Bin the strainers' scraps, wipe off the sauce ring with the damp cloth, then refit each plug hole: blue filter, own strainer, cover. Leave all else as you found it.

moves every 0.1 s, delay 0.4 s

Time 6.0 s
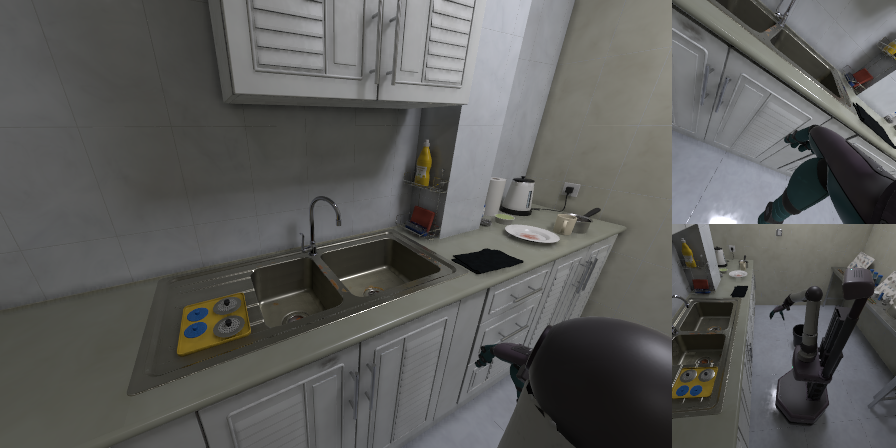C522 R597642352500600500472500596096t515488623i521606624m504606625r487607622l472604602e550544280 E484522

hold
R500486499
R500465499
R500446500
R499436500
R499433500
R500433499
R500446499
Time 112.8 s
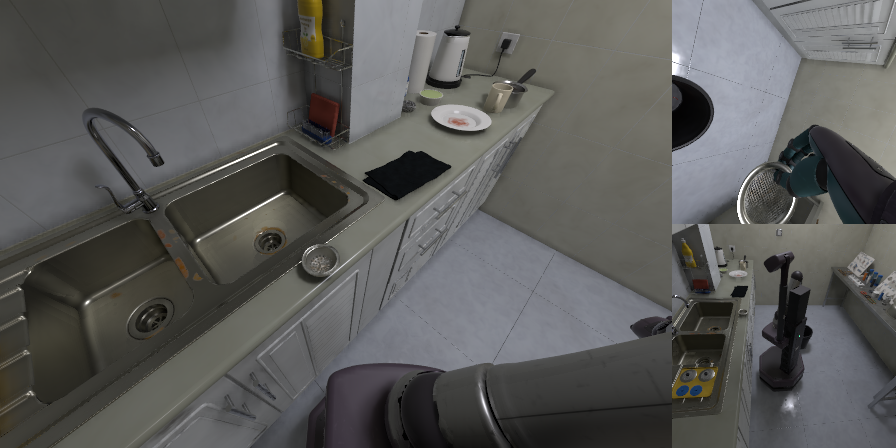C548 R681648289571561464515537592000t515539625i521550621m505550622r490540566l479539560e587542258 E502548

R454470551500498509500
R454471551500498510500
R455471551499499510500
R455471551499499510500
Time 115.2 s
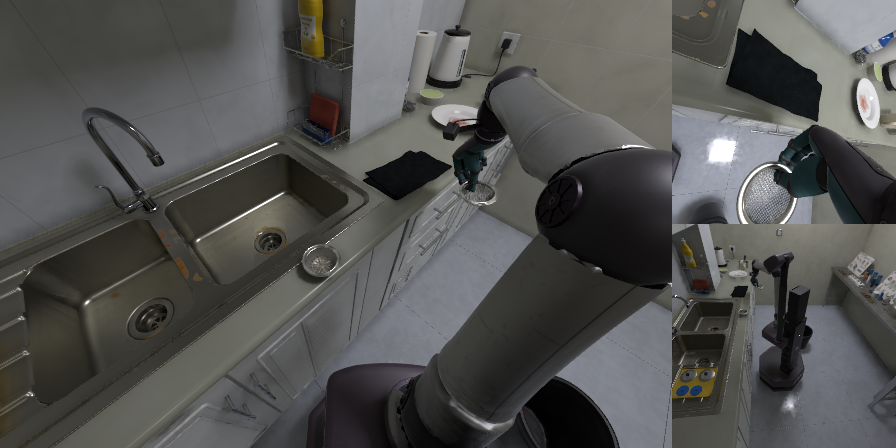C548 R580599372530589466483541590000t515539625i521550621m505550622r490540566l478539560e553532281 E502548

R433497488501499505500
R435498484501499506500
R436500480501499506500
R437502476501500506500
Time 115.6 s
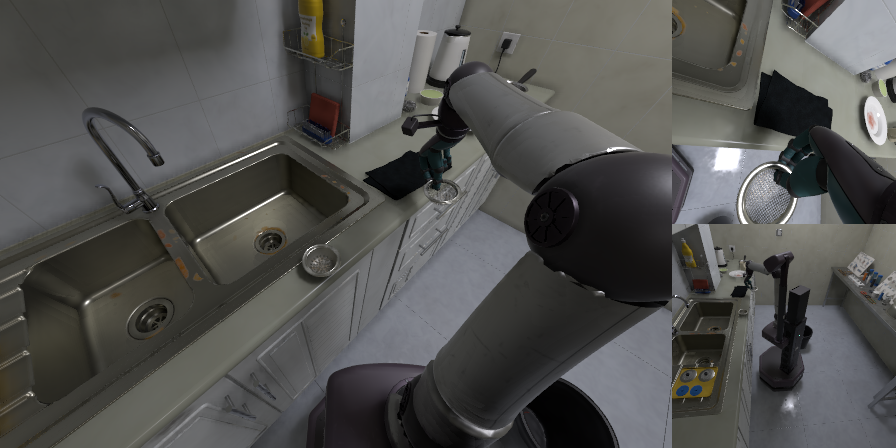C548 R558598374525591466480539590000t515539625i521550621m505550622r490540566l478539560e550531280 E502548

R438504474501500505500
R440507474501500505500
R447514476
R457522480500500504500
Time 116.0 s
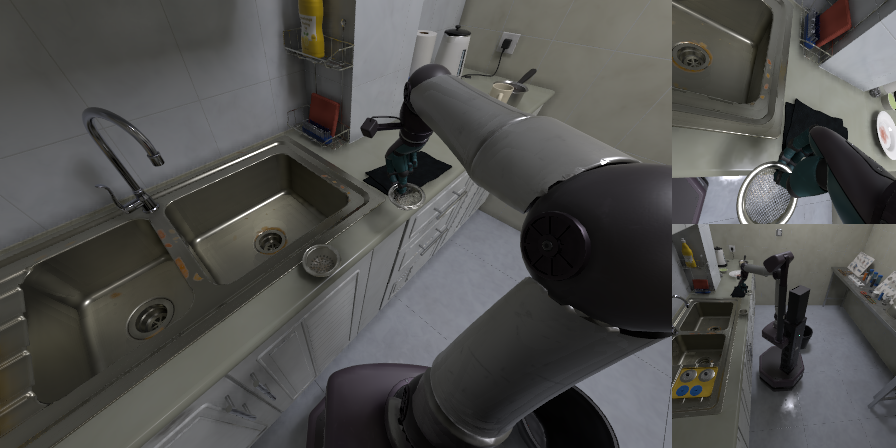C548 R539598369520592467477537590000t515539625i521550621m505550622r490540566l478539560e547530276 E502548

R473530487
R487534493
R496530496
R500523498
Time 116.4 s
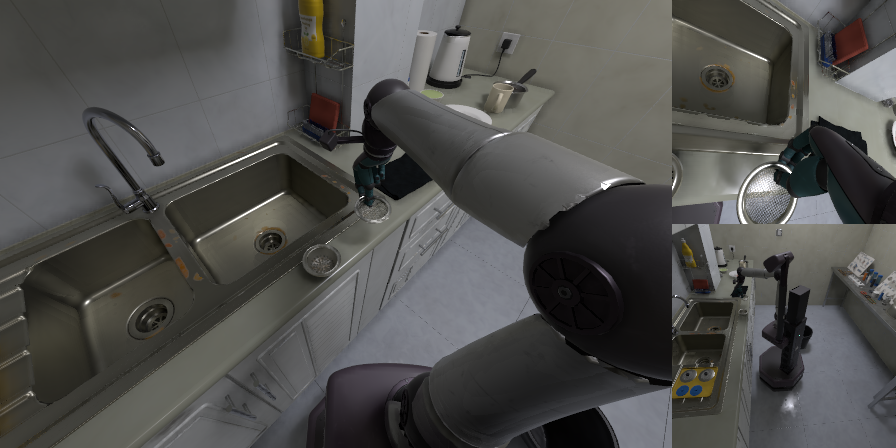C548 R519602361516594468476535590000t515539625i521550621m505550622r490540566l478539560e544529270 E502548

R501514499
R501506499
hold
hold
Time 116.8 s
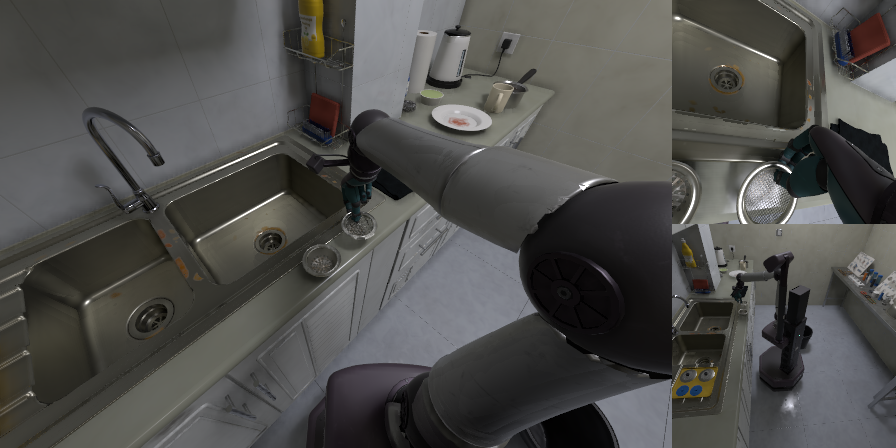C548 R514613359514594468475535590000t515539625i521550621m505550622r490540566l478539560e544530271 E502548

hold
hold
hold
R502500499
hold
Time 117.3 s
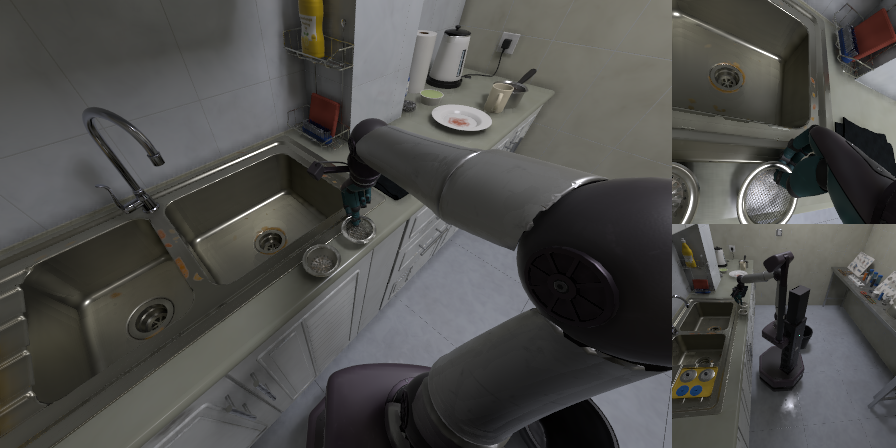C548 R514614359514594468475535590000t515539625i521550621m505550622r490540566l478539560e544530271 E502548

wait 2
Rt499502499i500496499m500500499
Rt500501500i500499500m500500499
Rt500499500i500501500m500501500
Rt500498500i500504500m500503501
Rt500496499i500505500m500505501
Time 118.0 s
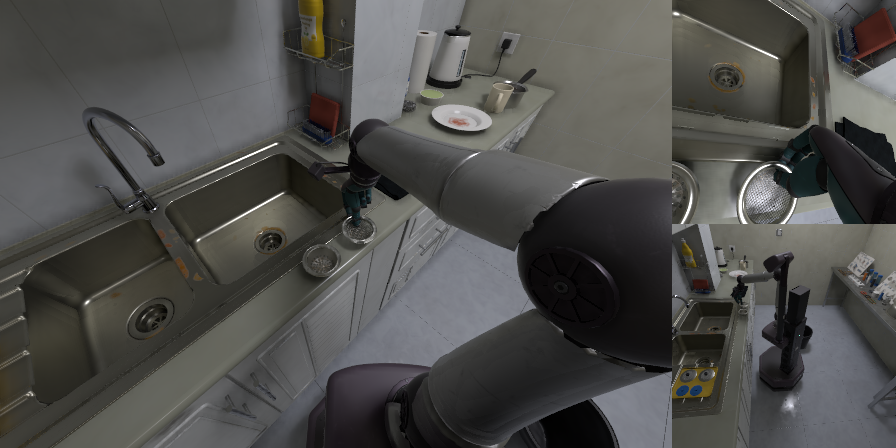C548 R514615359514594468475535590000t515539625i521550621m505550622r490540566l478539560e544530271 E502548

Rt500481499i501522503m500520502
Rt500472499i501531504m500526502
Rt500471500i502535503m501529502
Ri502524501m501522501
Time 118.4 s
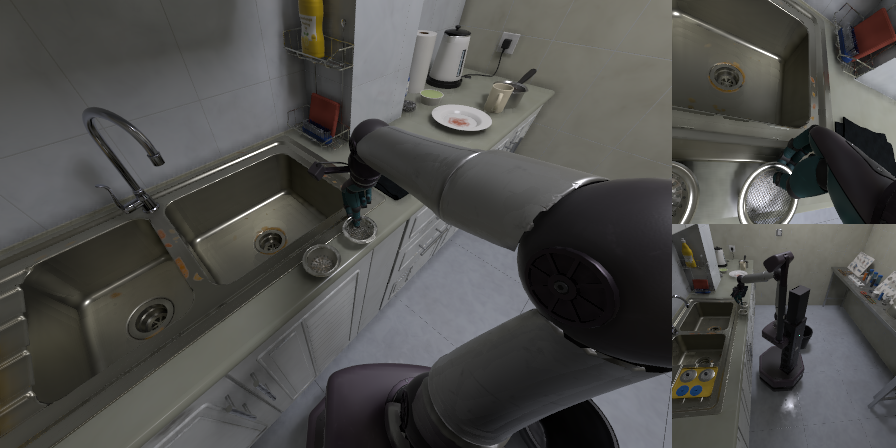C548 R514615359514594468475535590000t515537625i521552621m505551622r490540566l479539560e544530271 E502548

Ri502524500
Ri503523499m501510500
Ri503524498m501509500
Ri503524497m501508500
